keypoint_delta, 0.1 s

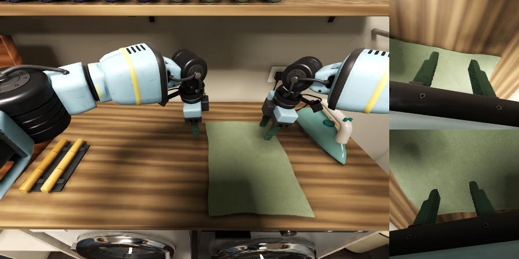R 240 374 413, -10 99 11, -2 11 -99, 50. L 4 361 419, 9 99 12, 1 -12 99, 51. Base. Head 0 42. Camera 504, 0 67 74, 100 0 0

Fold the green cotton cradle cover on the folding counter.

R500500501 L500500501 B499481500
